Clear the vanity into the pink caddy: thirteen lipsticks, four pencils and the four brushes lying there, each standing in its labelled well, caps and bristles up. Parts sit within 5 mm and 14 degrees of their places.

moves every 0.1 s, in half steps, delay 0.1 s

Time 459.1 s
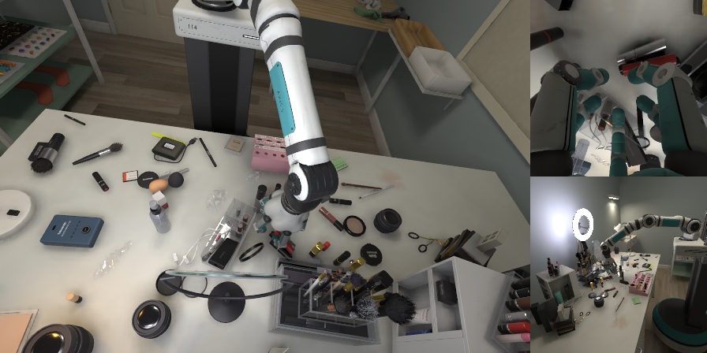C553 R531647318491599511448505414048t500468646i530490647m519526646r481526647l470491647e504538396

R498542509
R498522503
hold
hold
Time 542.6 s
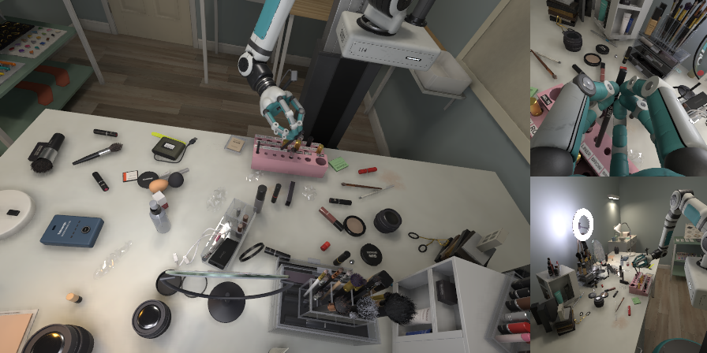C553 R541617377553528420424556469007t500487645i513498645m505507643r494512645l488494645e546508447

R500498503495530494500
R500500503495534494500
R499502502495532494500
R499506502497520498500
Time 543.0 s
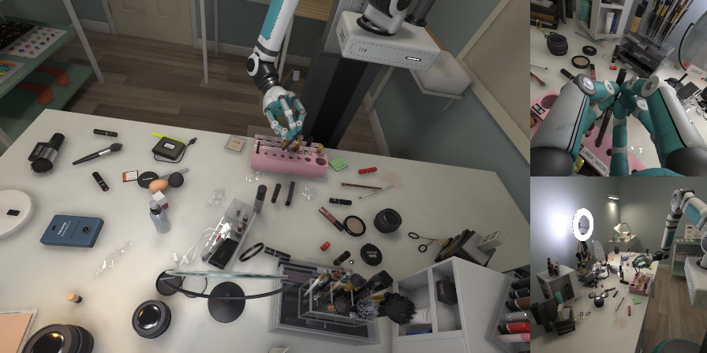C553 R540617377540524411421558480007t500487645i513498645m505507643r494512645l488494645e547507448

R500512503
R502512501
R502510501
R502508501
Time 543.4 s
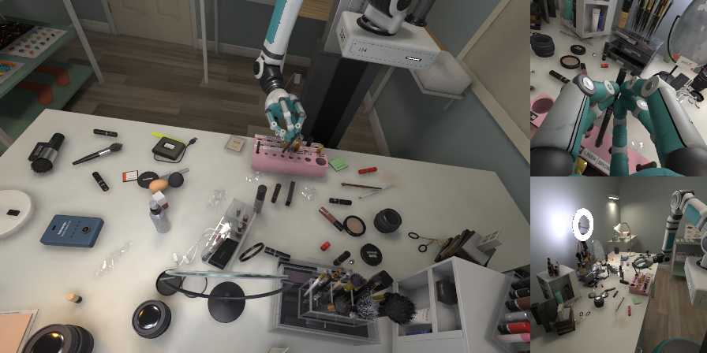C553 R540620377532522408420559487007t500487645i513498645m505507643r494512645l488494645e546508448

R502508501
R502512501
R500514503
hold
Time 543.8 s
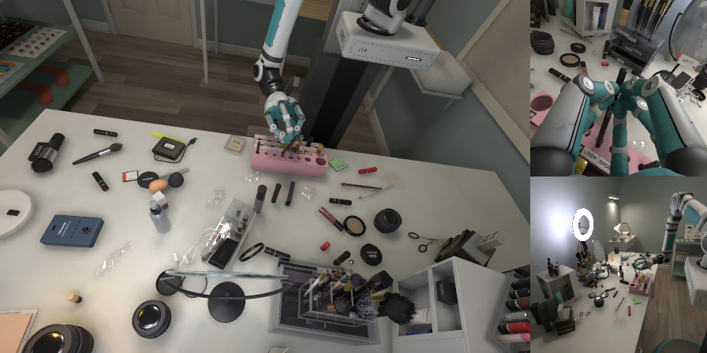C553 R540622376532522408420559486007t500487645i513498645m505507643r494512644l488494645e545510447

hold
R503500502
hold
hold
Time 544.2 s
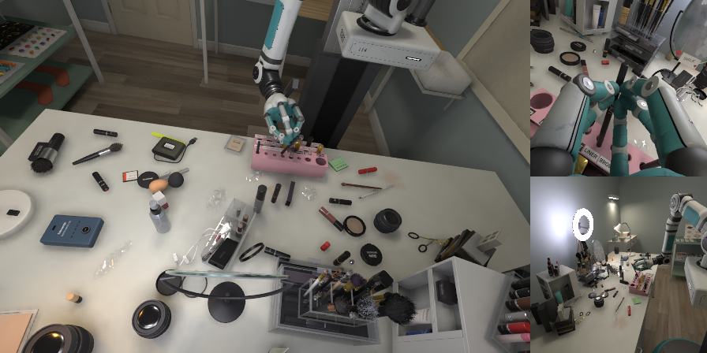C553 R540623377532522408420559487007t500487645i513498645m505506643r494512644l489494645e544511447

hold
hold
hold
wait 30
R502492501
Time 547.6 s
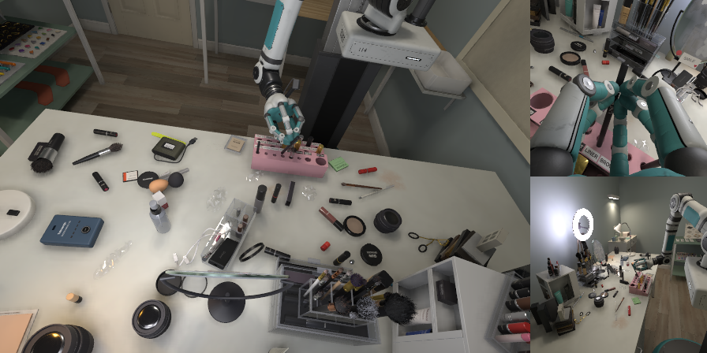C553 R540624377532522408420559487007t500487645i513498645m505506643r495512644l489494645e544511447

R502488501498500499500
R501488498494500498500
R501492496491500498500
R501498496
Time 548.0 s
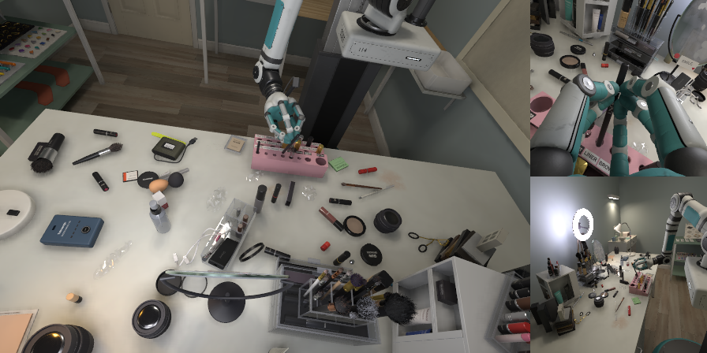C553 R540622376532520407421559485007t500487645i513498645m505506643r494512644l489494645e544511447

R501504498
R502508501
R503510502
R500512503
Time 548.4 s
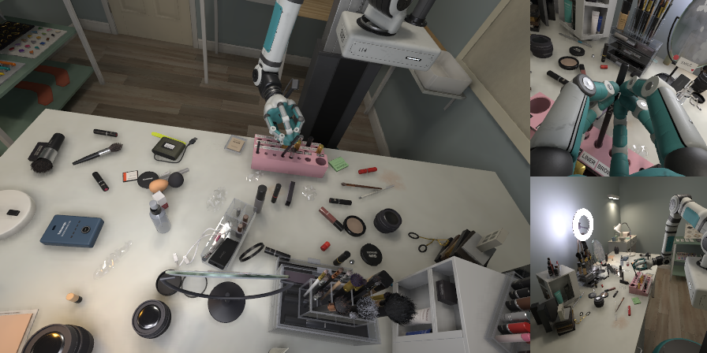C553 R540623376532518407421559484007t500487645i513498645m505506643r494512644l489494645e543513446

R500512503
R502508504
hold
R502498501
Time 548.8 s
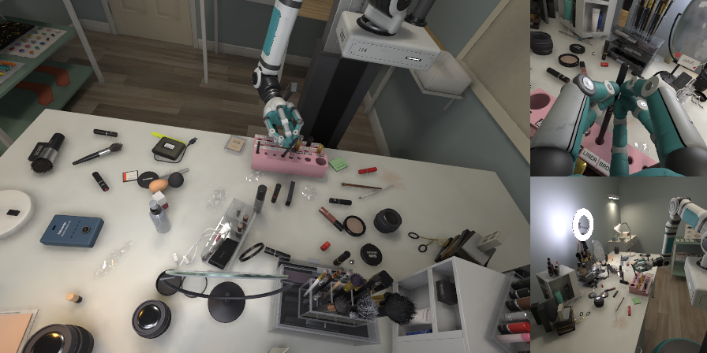C553 R540626376532518407421559484007t500487645i513498645m505506643r494512644l488494645e542516446

hold
hold
hold
hold
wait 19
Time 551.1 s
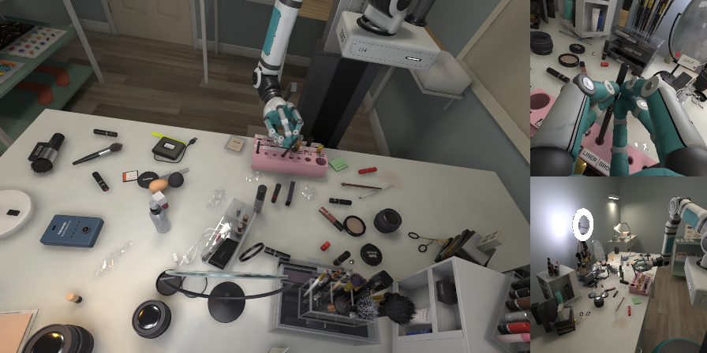C553 R540625376532518407421559484007t500487645i513498645m505506643r494512644l489494645e542516446

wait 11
R498500516
R494502528502500501500
R493506530504500501500
R495512524506500502500
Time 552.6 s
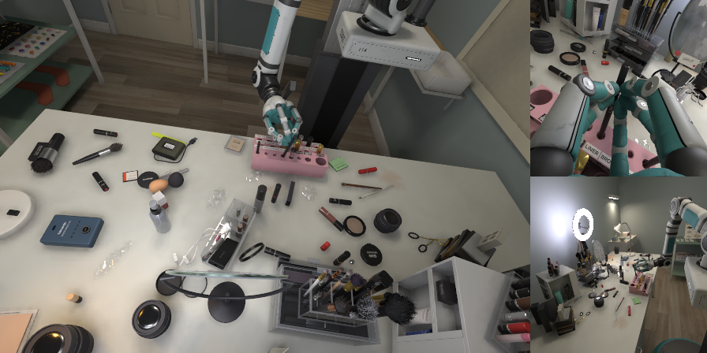C553 R539626379532519407421559484007t500487644i513498645m505506643r494512645l488494645e541516448

R497518518506500502500
R498520513506500502500
R500522507
R500522503503500502500
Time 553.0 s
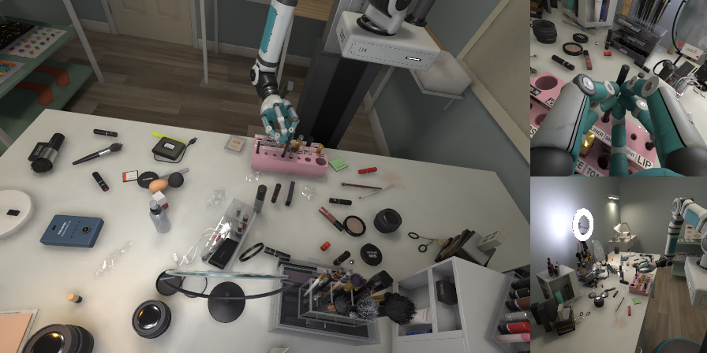C553 R538630383532523408420559487005t500488644i513498645m504506642r493510644l490497644e540517450

R502512501
hold
hold
Rt500503499i494500497m500500499r503496498l503501498
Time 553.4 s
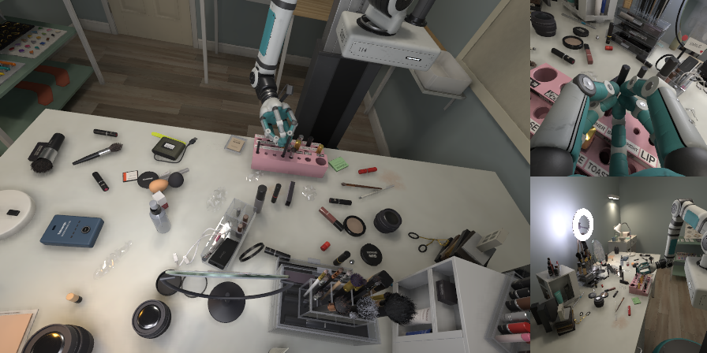C553 R537633383532525408420558488005t500488644i513498645m504506642r493510644l490497644e539519450

Rt500497501i500498499m504505502r499501500l497499501
Rt500491502i506496501m508511504r495507502l490497503
Rt500490502i509495502m509512505r494508502l488496503
Rt500492501m506509503r495507502l491497502
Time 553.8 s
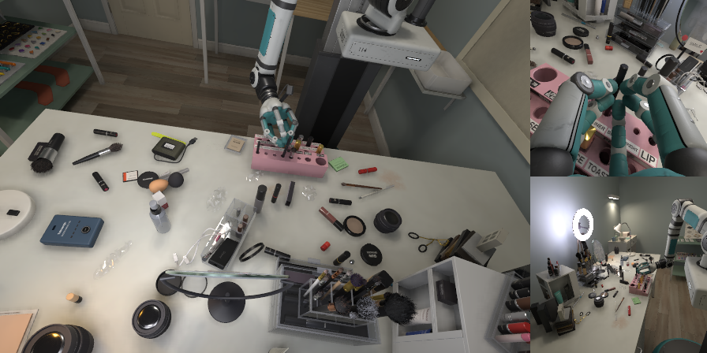C553 R537633383532525408420558488018t500482646i516495645m509513645r490514645l485495645e539519450

Ri504498501
hold
hold
hold
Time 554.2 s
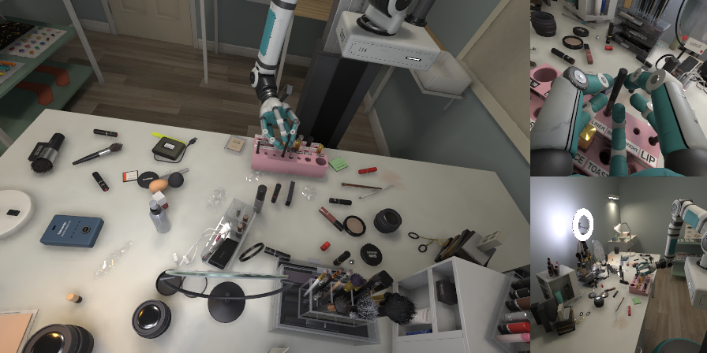C553 R537633383532525408420558488031t500476646i522493647m514519647r486519647l478493647e539519450

hold
R500490517
R499482534
R514470535
R534460525t500499500i502499500m501501500r499502500l498499500
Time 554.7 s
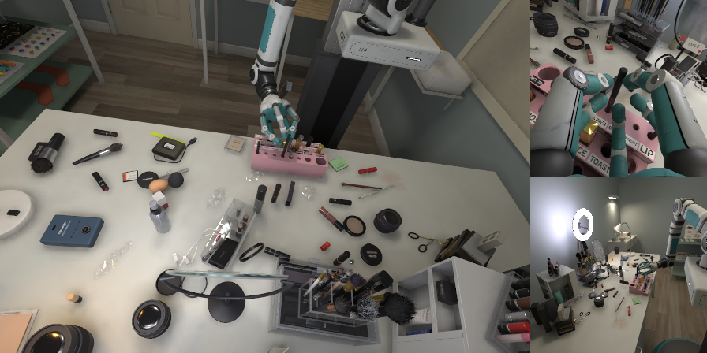C553 R537631387532525408420558488031t500476646i522493647m514519647r486519647l478493647e539517453

R555456514499494504500t500497500i504499500m502502500r498503500l497499500
R571456506499488512500m502502500l497499500
R585464494496470529500
R594476485492450547500
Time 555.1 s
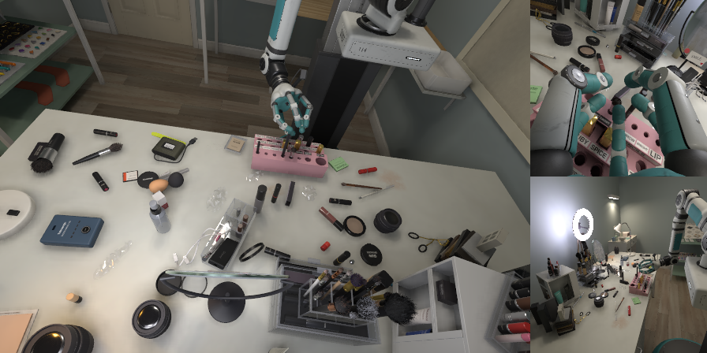C553 R548622390534526410418555485036t500474646i525492647m515521647r485521647l476492647e544506454

R587488481488440556500
R576496482484438558500
R566500485482436557500
R560502487479434554500
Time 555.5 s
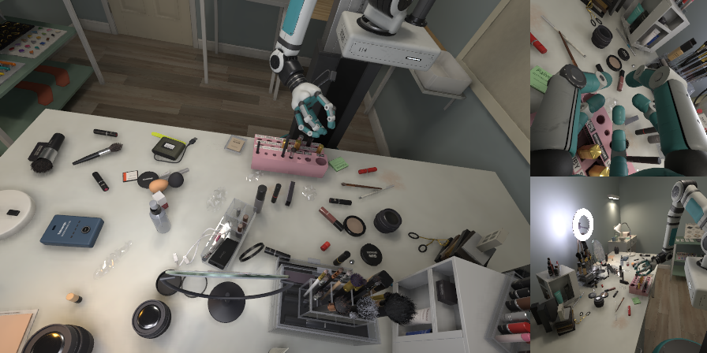C553 R568620387556537426418517446037t500473646i526492647m516521647r484522647l475492647e554498447

R551504489475434554500
R544506491473434552500
R537506490473434550500
R533506490472432547500
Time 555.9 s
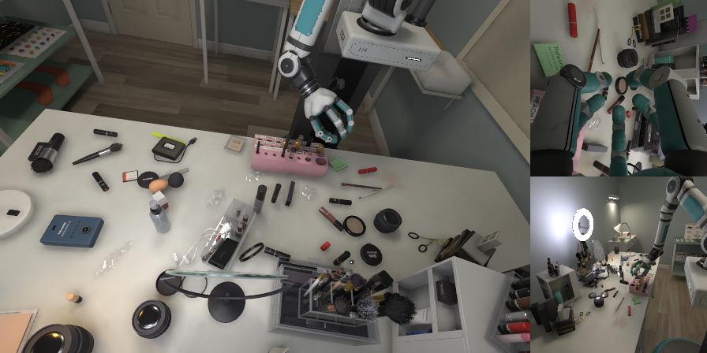C553 R580621385569553450456476413037t500473646i526492647m516521647r484522647l475492647e564493440

R530508490471430546500
R528510489472430544500
R526512489473428542500
R521514488473426540500
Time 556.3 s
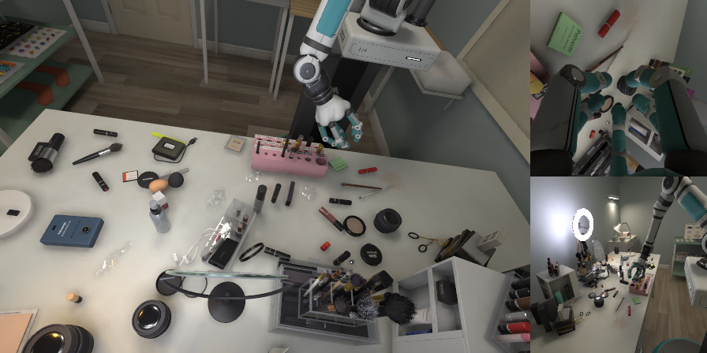C553 R586624383568569474517451415037t500473646i526492647m516521647r484522647l475492647e573490435

R518516489474426538500
R518518486474426538500
R516522485475424536500
R516526485479422534500
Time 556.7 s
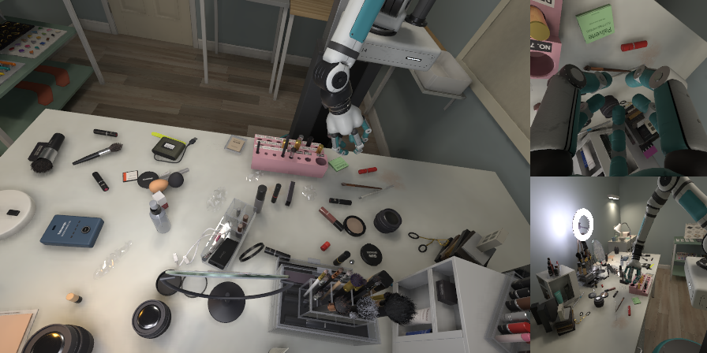C553 R590629381554584494573450453037t500473646i526492647m516521647r484522647l475492647e583488430

R518532483482422534500
R520538480482422534500
R524546481484422535500
R530552480485422534500
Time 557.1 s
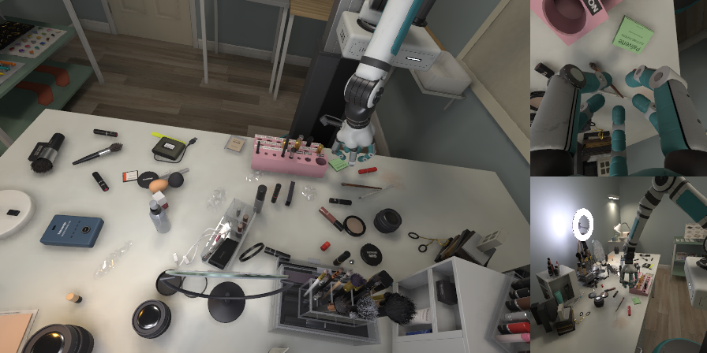C553 R594636377529595506595470512037t500473646i526492647m516521647r484522647l475492647e593490423

R538550476484424528500
R543544472483428522500
R541534478486446515500
R534524485491468508500
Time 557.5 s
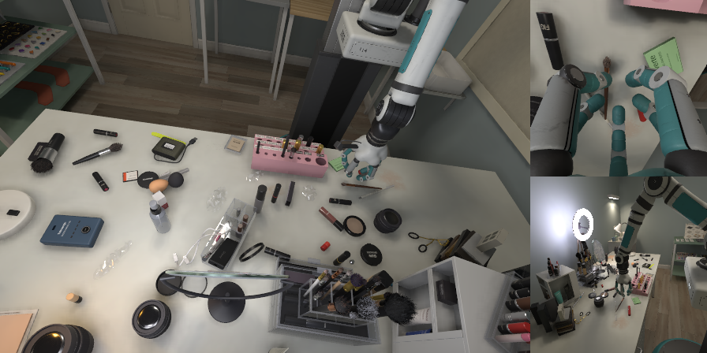C553 R601648371504600504574494567037t500473646i526492647m516521647r484522647l475492647e605495416

R516510495495486504500
R504502501
hold
hold
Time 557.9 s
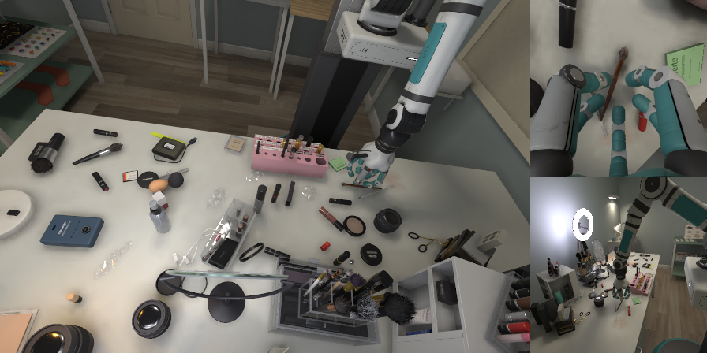C553 R606651369500600500564500577037t500473646i526492647m516521647r484522647l475492647e609497414

hold
hold
R493496502
hold
hold
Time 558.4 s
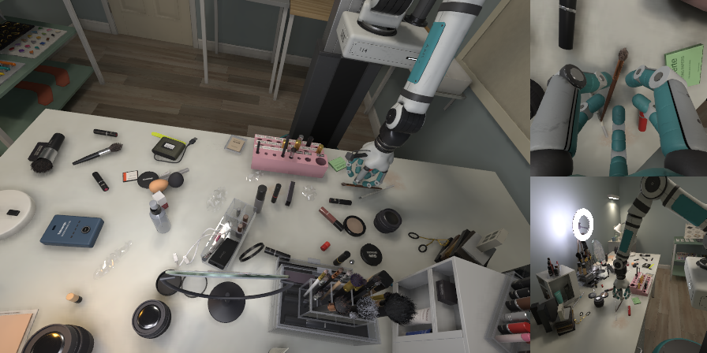C553 R605651369500600500564500577037t500473646i526492647m516521647r484522647l475492647e609497414

hold
R498522503
R496544502500498500500
R496550502
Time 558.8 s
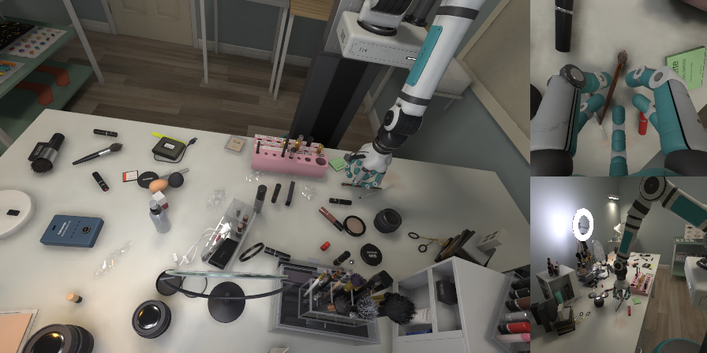C553 R605656369500600500563500577037t500473646i526492647m516521647r484522647l475492647e608501411

R498542503
R500522503
R500508503
Rt500503500i497501500m498498500r501497500l503501500
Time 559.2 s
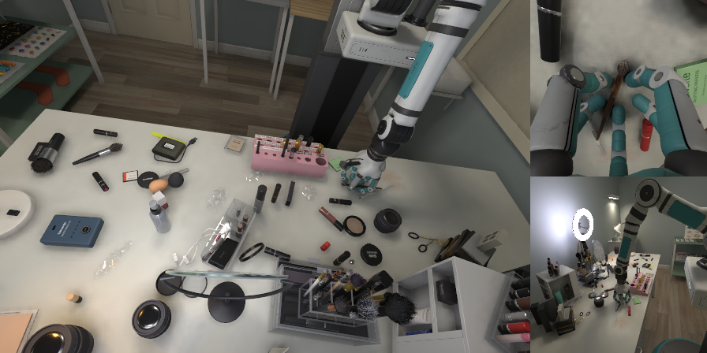C553 R605661369500600500563500577036t500474646i526492646m516521646r485521646l475492646e608504408

Rt500506500i494502500m496495500r503495500l506502500
Rt500509500i490503500m494492500r505492500l509503500
R499508504t500511500i489503500m493491500r506491500l510503500
Rt500502499i497501499m498498499r502497499l503501499
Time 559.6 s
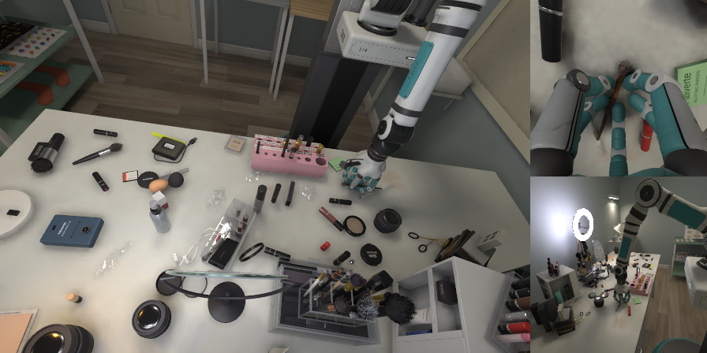C553 R605661369500600500563500577023t500481646i519494646m511515646r488516646l481494646e608504408

Rt500503497i495501496m497497496r503495496l506502496
Rt500504496i493500495m497496495r503493495l508503494
Rr502494496
Rt500505499i494499498m498496499r501494498l507503497
